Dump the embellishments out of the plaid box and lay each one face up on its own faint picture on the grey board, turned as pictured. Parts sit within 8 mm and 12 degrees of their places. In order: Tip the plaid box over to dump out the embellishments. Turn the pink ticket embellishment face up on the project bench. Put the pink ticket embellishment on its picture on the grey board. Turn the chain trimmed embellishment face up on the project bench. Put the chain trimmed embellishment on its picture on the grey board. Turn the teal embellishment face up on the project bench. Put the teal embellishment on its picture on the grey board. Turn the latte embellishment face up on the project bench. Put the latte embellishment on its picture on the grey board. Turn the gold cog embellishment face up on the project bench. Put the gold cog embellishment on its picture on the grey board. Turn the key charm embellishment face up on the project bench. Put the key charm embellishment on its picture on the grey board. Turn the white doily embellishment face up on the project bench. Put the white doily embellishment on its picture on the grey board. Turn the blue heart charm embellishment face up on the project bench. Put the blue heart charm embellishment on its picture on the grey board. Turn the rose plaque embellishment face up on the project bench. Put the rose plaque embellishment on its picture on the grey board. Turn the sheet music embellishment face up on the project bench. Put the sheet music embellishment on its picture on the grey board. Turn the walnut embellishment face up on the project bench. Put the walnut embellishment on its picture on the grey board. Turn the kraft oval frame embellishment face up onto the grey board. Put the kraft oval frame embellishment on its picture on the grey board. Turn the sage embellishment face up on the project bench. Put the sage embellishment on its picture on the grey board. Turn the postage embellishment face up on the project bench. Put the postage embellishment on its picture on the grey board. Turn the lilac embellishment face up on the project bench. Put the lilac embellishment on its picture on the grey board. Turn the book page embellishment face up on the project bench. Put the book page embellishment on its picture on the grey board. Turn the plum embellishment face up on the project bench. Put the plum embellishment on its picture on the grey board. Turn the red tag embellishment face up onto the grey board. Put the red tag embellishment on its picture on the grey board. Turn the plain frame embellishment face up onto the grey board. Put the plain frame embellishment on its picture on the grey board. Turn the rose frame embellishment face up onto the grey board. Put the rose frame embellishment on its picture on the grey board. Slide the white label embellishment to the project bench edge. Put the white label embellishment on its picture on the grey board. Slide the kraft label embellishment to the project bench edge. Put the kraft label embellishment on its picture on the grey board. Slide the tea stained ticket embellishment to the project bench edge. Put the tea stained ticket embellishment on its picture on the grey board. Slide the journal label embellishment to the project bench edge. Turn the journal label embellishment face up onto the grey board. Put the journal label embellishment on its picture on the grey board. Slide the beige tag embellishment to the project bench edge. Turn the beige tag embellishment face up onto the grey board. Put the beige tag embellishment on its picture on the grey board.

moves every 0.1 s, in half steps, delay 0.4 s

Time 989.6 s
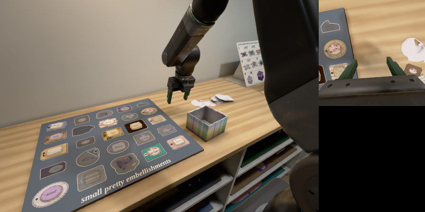C530 R521585418488596526589499545079e537460341

R571518549507434511500
R555526537505448509500
R530528519503470505500
R509520504502488501500
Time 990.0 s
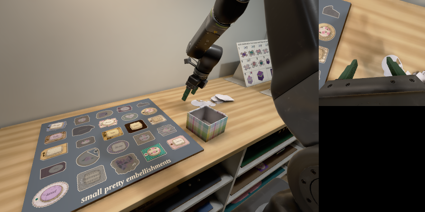C530 R538585430468592522554498584079e554466353

hold
hold
hold
hold
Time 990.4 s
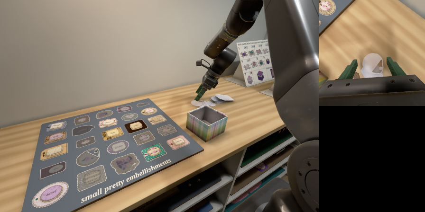C530 R548591437457589512524498597079e561475362

R498498499
R495498497
hold
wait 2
R499510498
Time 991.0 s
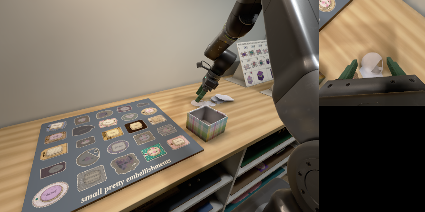C530 R548592437457589513524498597079e561475362

R499522498
R499528498501500502500
R499526498
R499518498
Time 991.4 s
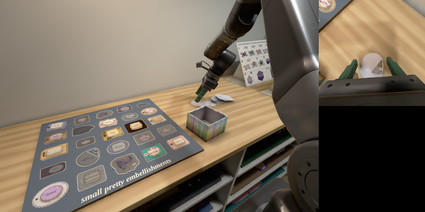C530 R548592437457589513524498597079e561475362

R499510498
hold
hold
R499500498500500500497
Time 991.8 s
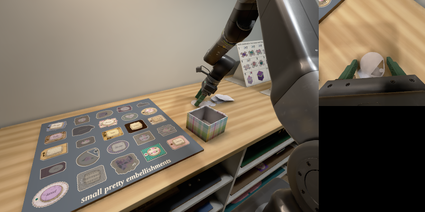C530 R548598437456589513524498597079e561479365

hold
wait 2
R500500500502500499497
hold
R500500500502500499497
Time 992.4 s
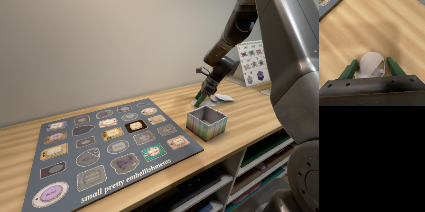C530 R548599437456589512524499597077e561479365

hold
R500500500502500499497
hold
R500500500502500499497
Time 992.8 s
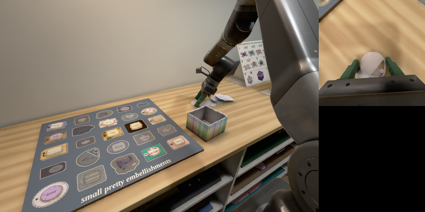C530 R547599437456589512524499597074e561479365

hold
R499494498
R499484498
R499474496
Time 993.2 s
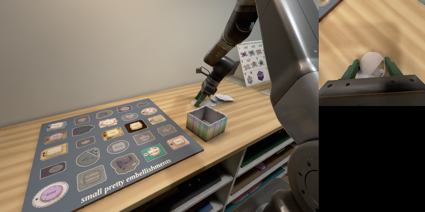C530 R548599437456589512524499597069e561479366

R499472496
R499478498
hold
R499496498
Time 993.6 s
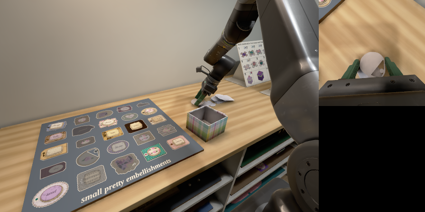C530 R548596437456589513524498597069e561477364

hold
hold
R496484493498496492496
R490470486496492485508
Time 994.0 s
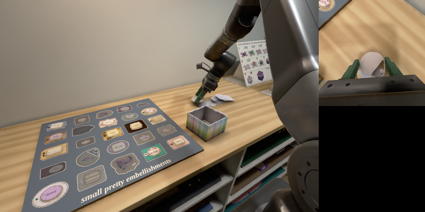C530 R548593437456589513524498597069e561476363

R478468473493486467500
R471472460491480451500
R467478453493476442500
R467484453496474439500
R467490453498474438500
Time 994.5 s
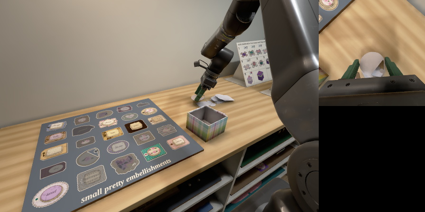C530 R545589434467594507517498598069e556472359

R465492455501474440500
R467494455505474441500
R467496455509474440500
R467498455511474441500
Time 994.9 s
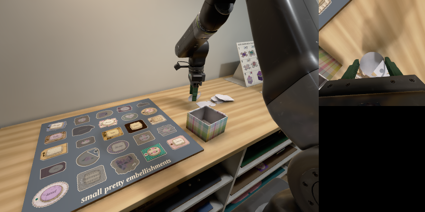C530 R539585426506600501500499600069e543469354

R469498454514474443500
R469502454516474442500
R467506455518474443500
R470516458521474447500
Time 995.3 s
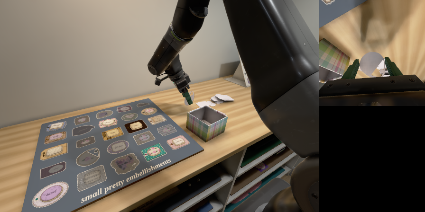C530 R531584416548587511480499598069e526469347

R473528462521476453500
R486536477513486472500
R495538491
R497526495
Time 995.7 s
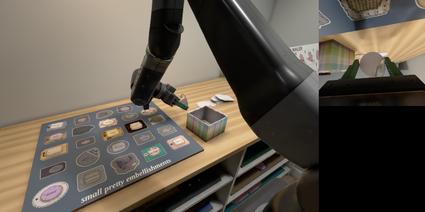C530 R524586406576556533460500592069e509476343

R490510492501500502516
R492502494
hold
hold
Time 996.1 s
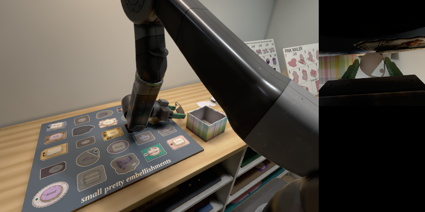C530 R520594401581539544452500588069e496489344

R502498499499500502500
R502490499493500512500
R501484498486500524497
R499484496479500539496
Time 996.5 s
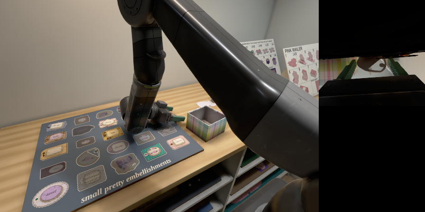C530 R519594401581539544452500588085e495490343

R495490495476500548500
R492496494472500551497
R490500494470500551500
R490504494471502553500
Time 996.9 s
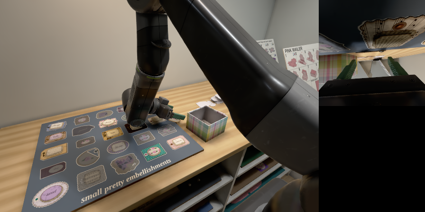C530 R519592401575553541452500588085e499484341

R492504494473502553500
R492504494472500551500
R492504494472500551500
R492504494476500544500
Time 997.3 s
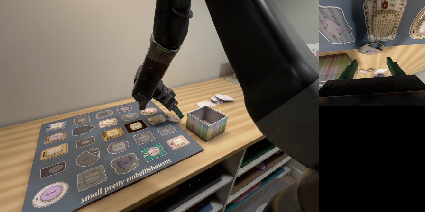C530 R517592399543587523452500588078e515467337

R495504495482500534500
R497502495491500519500
hold
hold
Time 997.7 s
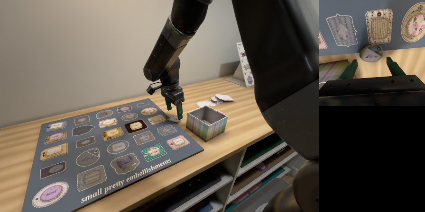C530 R515593399508600505452500588078e526463340

hold
hold
hold
R502500499
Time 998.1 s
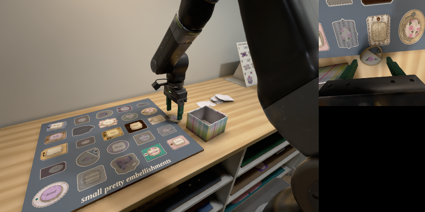C530 R514594398500600500452500588078e528463341

R504500499
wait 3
R499504496492500510500
R497510497487500522500
R498518499488498524500
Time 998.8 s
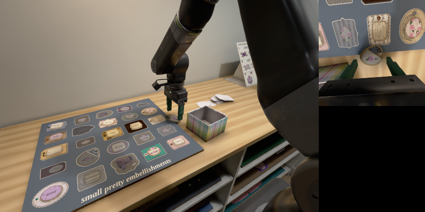C530 R515594398500600500452500588078e528463341

R497520497491498519500
R497516497495500512500
R499510498
R501504498
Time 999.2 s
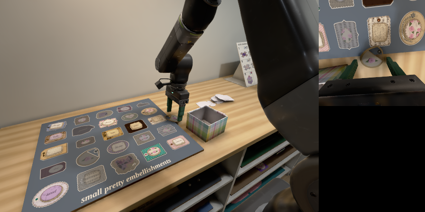C530 R514596398490599494452500588078e530464344

hold
hold
R499498498500500500497
hold
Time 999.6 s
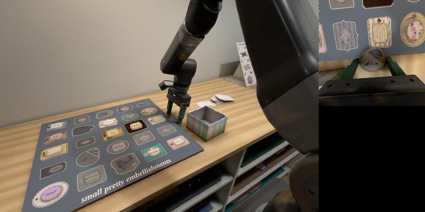C530 R514599398483598491452500588078e532467348

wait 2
R502500499500500500497
hold
R499498498500500500497
hold
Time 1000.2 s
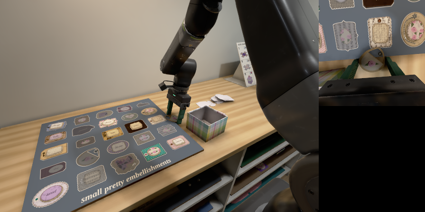C530 R514599398483598491452500588075e532467348

R499496498500500500497
R501488498
R502478499
R501474498
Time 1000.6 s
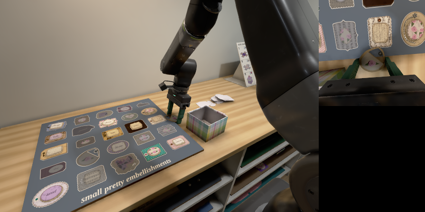C530 R514599398483598491452500588070e532467348

R499476498
R499486498
hold
hold
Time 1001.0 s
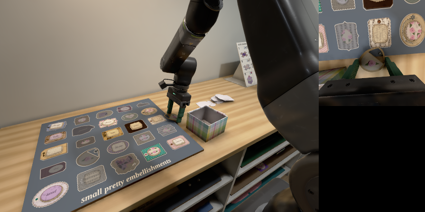C530 R514597398483598490452500588070e533466346

R491488490499508498496
R476476480501518498508
R445476457503536497500
R418480435503554495500
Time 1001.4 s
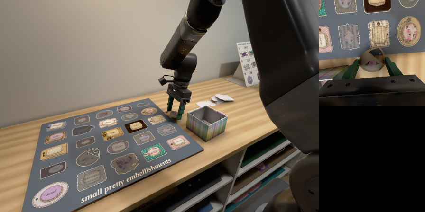C530 R514594398483598490452500588070e533464345

R403486422500564492500
R395492418500570492500
R393496417500572494500
R392498415498572494500
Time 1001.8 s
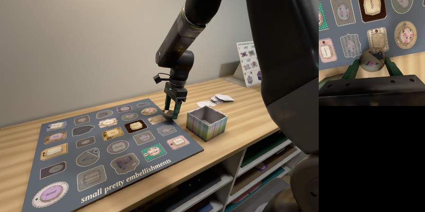C530 R505590391483598495472500596069e528459335

R395498416496574493500
R395498416496574493500
R395500416495574495500
R393502419493574498500
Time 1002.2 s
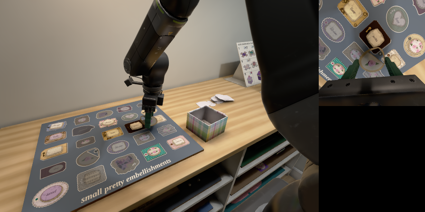C530 R482588373489599503524500597070e515457320

R398510420493572498500
R408518425493566498500
R437530449494546500500
R466538474496524501500
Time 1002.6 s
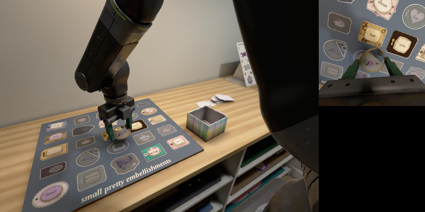C530 R458588354497600504572499570070e502461309

R489530490498510501500
R499518496500504500510
R502506499500502500507
hold
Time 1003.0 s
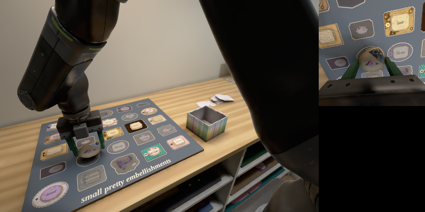C530 R441593341500600501593499537070e493466305

hold
hold
hold
hold
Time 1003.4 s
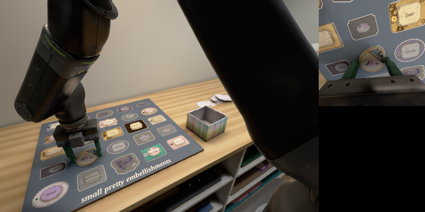C530 R439598340501600500595499532077e490470305

hold
hold
hold
R504496501
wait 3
R504482501501498502500
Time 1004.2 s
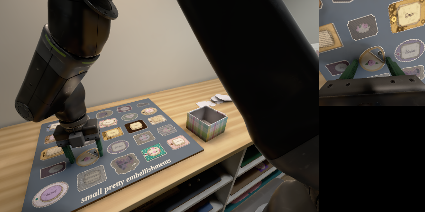C530 R439597340501600500595500532077e490469305

R509460504501496502500
R530434519502490501500
R553420536506482500489
R578430552509474502500
R596452565511466503500
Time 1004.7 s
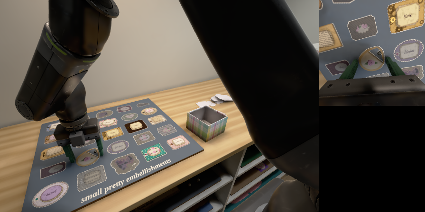C530 R439596340500600500595500533077e491468305

R604472572511462503500
R606486573512462505500
R607494575512462505500
R607498575512462505500
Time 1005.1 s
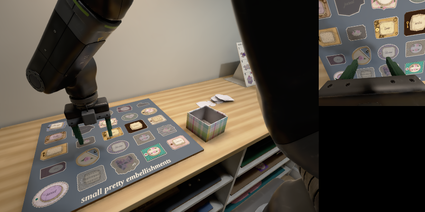C530 R453580349498600505588500548077e508456306

R607500575510460508500
R609500574510460508500
R609498574510462508500
R606498573509460510500
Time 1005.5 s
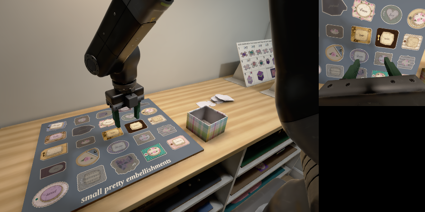C530 R473577364492599511572498569066e519451310

R607498575507460511500
R607500575506460509500
R606500573507460511500
R606500573507460511500
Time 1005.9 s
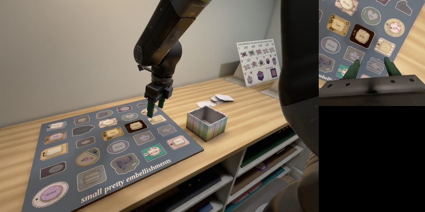C530 R497577381482597514549497587066e531449318

R606498573505460511500
R604498574503458512500
R604498574503458512500
R606500573503460512500
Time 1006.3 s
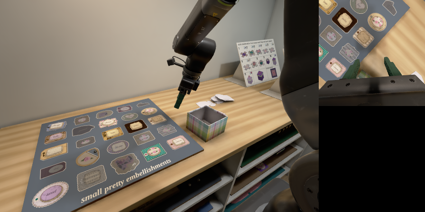C530 R524577400468594511518495598066e548453334

R606500573501462512500
R604502572499460511500
R604506572499460511500
R602512570499462513500
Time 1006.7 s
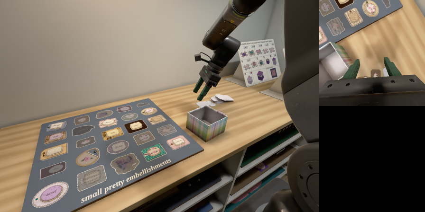C530 R547577417457590501487493599066e563463350

R594526566497464511500
R581540557496468509500
R549542535499480504500
R520534513501492502500
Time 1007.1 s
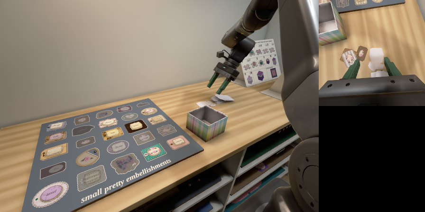C530 R571578434451586486458491590066e577483368

R502516501
R500506500
hold
hold
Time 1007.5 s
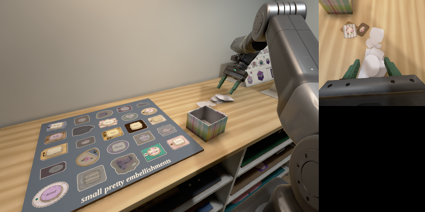C530 R586586444450582474442490581066e583503377

hold
hold
R497498497
R495498495
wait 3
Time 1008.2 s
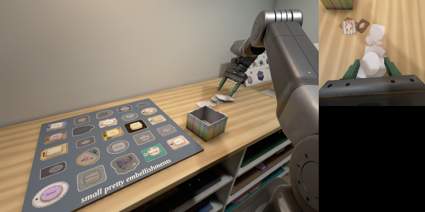C530 R586589445450582474442490581066e584506378

R499506496498498501500
R498518492496494499500
R496524493496494499500
R497522495496496501500
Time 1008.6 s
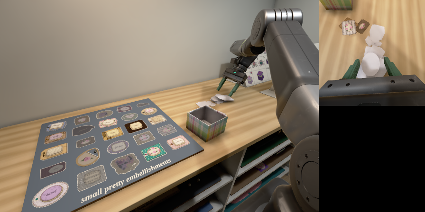C530 R586589444450582474442490581066e584506378

R499516496
R501510496
R499502498
R499498498
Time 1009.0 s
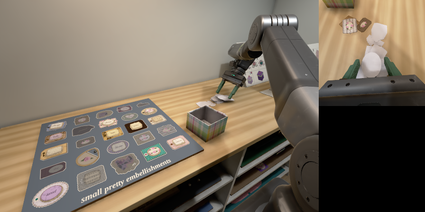C530 R585593444451581469439492579066e583511380

hold
hold
hold
R499498498500500500497
